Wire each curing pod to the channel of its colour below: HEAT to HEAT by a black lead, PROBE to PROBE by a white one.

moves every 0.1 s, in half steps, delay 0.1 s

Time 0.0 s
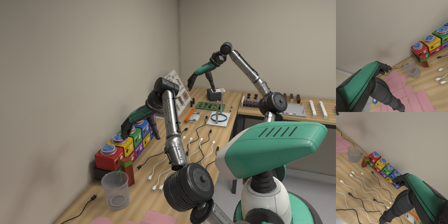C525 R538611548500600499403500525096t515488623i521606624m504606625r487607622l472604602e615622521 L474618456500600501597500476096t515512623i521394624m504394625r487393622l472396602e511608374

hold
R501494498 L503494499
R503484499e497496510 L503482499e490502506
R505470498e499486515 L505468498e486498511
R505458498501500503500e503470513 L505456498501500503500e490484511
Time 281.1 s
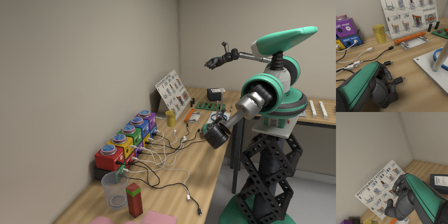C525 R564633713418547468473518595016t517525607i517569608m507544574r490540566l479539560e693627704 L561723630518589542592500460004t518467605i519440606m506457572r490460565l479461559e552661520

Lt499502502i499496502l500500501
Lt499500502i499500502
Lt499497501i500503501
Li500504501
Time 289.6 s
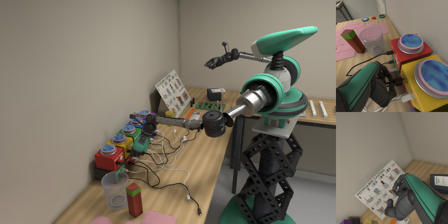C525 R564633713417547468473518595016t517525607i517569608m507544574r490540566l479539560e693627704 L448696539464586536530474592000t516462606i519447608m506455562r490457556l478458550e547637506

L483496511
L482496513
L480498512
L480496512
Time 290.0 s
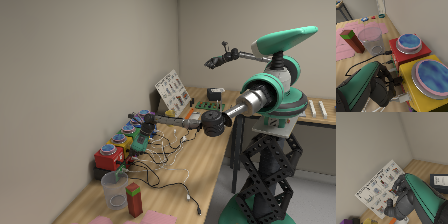C525 R565633713417546468473518595016t517525607i517569608m507544574r490540566l479539560e693627704 L446696540464586536529474592000t516462606i519446608m506455562r490457556l478458550e546637508

L478496511
hold
L480496512
hold
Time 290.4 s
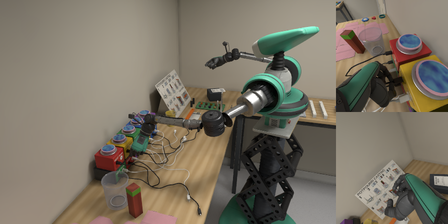C525 R565632713417546468473518595016t517525607i517569608m507544574r490540566l479539560e693627704 L446696540464586536529474592000t516462606i519446608m506455562r490457556l478458550e546638509

hold
hold
L495496504
L508498497t503487493i503513492
L508500497t503492495i502508494m500500502r500501502l500501501
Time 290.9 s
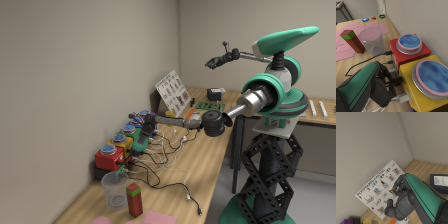C525 R565632713417546468473518595016t517525607i517569608m507544574r490540566l479539560e693627704 L447695540464586536529474592000t516461606i519446608m506455562r490457556l478458550e547637508

L504498500t502497498i501502498m500501507r500501504l500501503
L505488498t501506501i499492500m500501507r500502508l501503506
L510476494500502500500t500511502i498488500m500502508r500501505l501502507
L522462489501508503500t500512502i498488499m500500506
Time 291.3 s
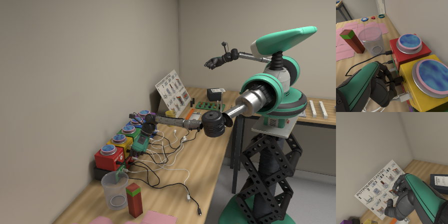C525 R564633714418547468474518595016t517525607i517569608m507544574r490540566l479539560e693627704 L447695540464586536530474592000t518462606i519444608m506456568r490458560l478460554e547636506

L532450490502514505500t500506500i499495500m500500504r500500502
L545440505504522506500t500501499l500500502
L555438528503530508500t500502499i500498500r500500502
L560450551502534510500i500498500
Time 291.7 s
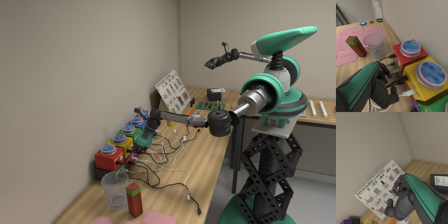C525 R564633713418547468473518595016t517525607i517569608m507544574r490540566l479539560e693627704 L454685539465584541540474588012t518472607i517434608m506456574r490459564l479461559e553630496

L558464568504536509500r500501501
L556474576504536509500r500501501
L552478578504534509500
L552480578506534510500t499500500
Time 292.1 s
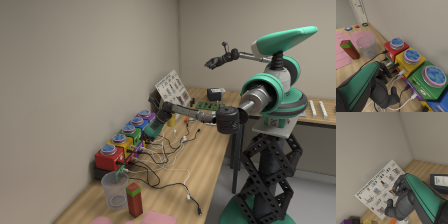C525 R564633713418547468473518595016t517525607i517569608m507544574r490540566l479539560e693627704 L467676553470581551563477574015t518474606i517432608m506456574r490460565l479461560e559623489

L552480578506534510500
L551482576503532511500
L547484571503530508500
L539486560504522506500
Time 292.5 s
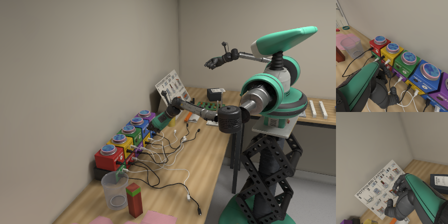C525 R564633713418547468473518595016t517525607i517569608m507544574r490540566l479539560e693627704 L478672570477577559580481556015t517474606i517432608m506456574r490460566l479461560e560622488

L530488547503514504500
L521490533
L514492521
L508496511
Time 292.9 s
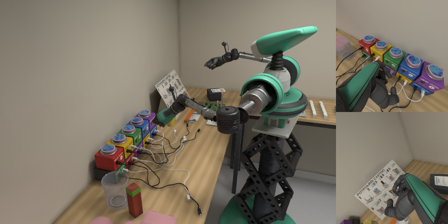C525 R564633713418547468473518595016t517525607i517569608m507544574r490540566l479539560e693627704 L485669581482576563587483546015t517474606i517432608m506456574r490460566l479461560e559624489

hold
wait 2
Lt500501501i499499502
Lt501506509i498491511
Lt500519517i497478517
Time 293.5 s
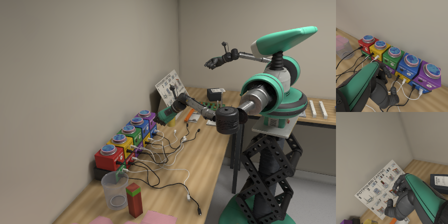C525 R564633713418547468473518595016t517525607i517569608m507544574r490540566l479539560e693627704 L486669582482576563587482546015t517474607i517432608m506456574r490460566l479461560e558624490

Lt500530516i499470513
Lt501531507i501477505
Lt498519500i501485499
Lt497509498
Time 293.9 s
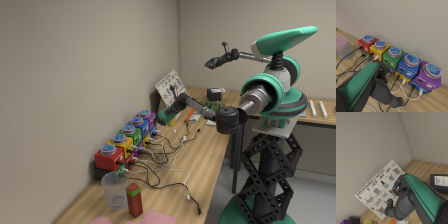C525 R564633713418547468473518595016t517525607i517569608m507544574r490540566l479539560e693627704 L486669582482576563587482546060t517503625i515401625m506456574r490460566l479461560e558624490

hold
Lt499501500
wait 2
L508488506500502500500t500495501i500505501
L518482514499506502500t500490501i500511501
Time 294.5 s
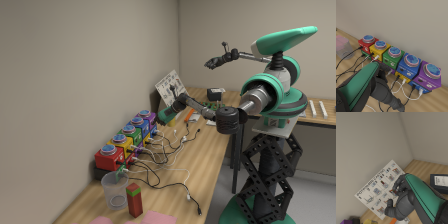C525 R564633713418547468473518595016t517525607i517569608m507544574r490540566l479539560e693627704 L486669582482576563587482546071t515512623i515396624m506456574r490460566l479461560e558624490

L531500523495516504500t500486501i500512501
L540526527495528506500i500508499
L543542531495536506500i500509499
L539546529493536505500i500511500
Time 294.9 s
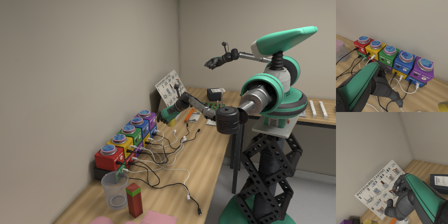C525 R564633713418547468473518595016t517525607i517569608m507544574r490540566l479539560e693627704 L492670587487577562592486536051t515499626i515409626m506456574r490460566l479461560e559624489

L539546529493536505500t500498498i500512500
L539546529495536506500t500492499i500512500
L539548529494536508500t500489500i500505500
L537548528492536507500t500488500i500505500
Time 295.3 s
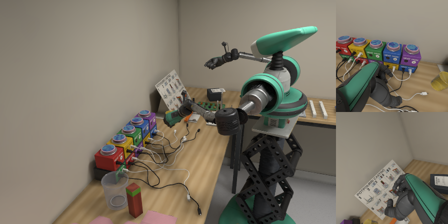C525 R564633713418547468473518595016t517525607i517569608m507544574r490540566l479539560e693627704 L501680593501580560599491510039t515494624i515423625m506456574r490460566l479461560e559626490

L537548528493536505500t500489500
L537548528493536505500t500499500i500504500e489514512
L536550527495536506500t501493499i501512498m500500498r500500499l500499498
L530552524494536508500t500498500i500501500m500500501r500500501l500499500
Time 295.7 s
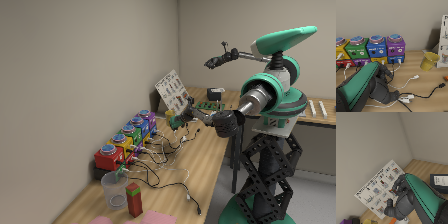C525 R564633713418547468473518595016t517525607i517569608m507544574r490540566l479539560e693627704 L509691599512584553599496484024t515481624i515428625m506456574r490460566l479461560e557630492

L529558522493536505500t500494499i500504499m500500501r499500500
L524558519493534505500t499499501i499494501r500500501
L518558514495528506500
L511554510497522505500
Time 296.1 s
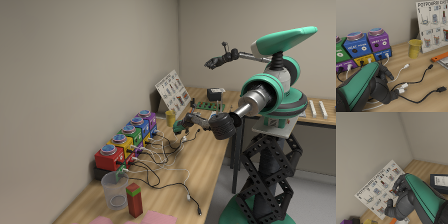C525 R564633713418547468473518595016t517525607i517569608m507544574r490540566l479539560e693627704 L515703604521587544591499458018t515477624i516432625m506456574r490460566l478460560e554635496

L505544503
L502528501
L502512501500500500500
L500502500
